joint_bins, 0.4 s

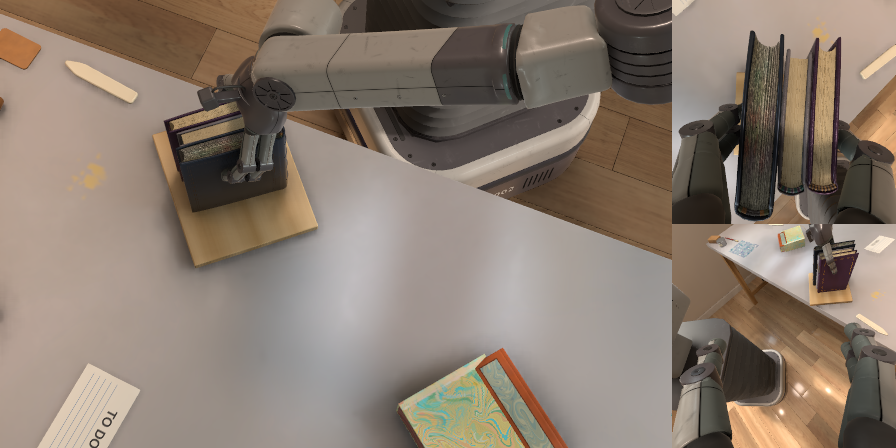R joints 61 51 -34 131 113 -78 76, 431 -60 303, -13 77 -62, 99 3 -17, 126, tips 0 -75 146, 12 74 147, -12 74 147. L joints -40 120 33 106 -91 47 -52, 578 324 123, 42 -3 -91, -7 -100 0, 69, tips 0 48 146, 12 -38 147, -12 -39 147. Torso joints 240. Camera 714 915 1369, -16 -33 -93, -92 40 2

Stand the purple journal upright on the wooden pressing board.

128 128 128 128 128 128 128 255 128 128 128 128 128 128 128 128 128 135 124 127 132 129 133 127 186 128 139 128 128 116 128 128 116 128 128
